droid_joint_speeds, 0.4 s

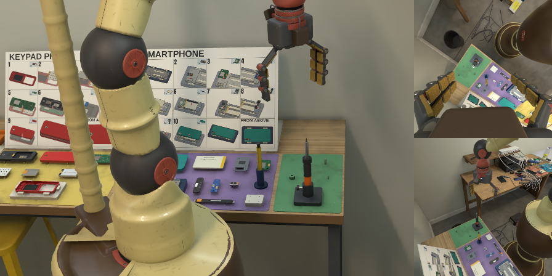R joints -17 -7 25 104 0 58 107, 466 135 324, 0 0 -100, -100 0 0, 132. Torso joints 255. Camera -351 -1052 1021, 39 78 -49, 87 -49 -10

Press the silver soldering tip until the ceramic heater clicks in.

done
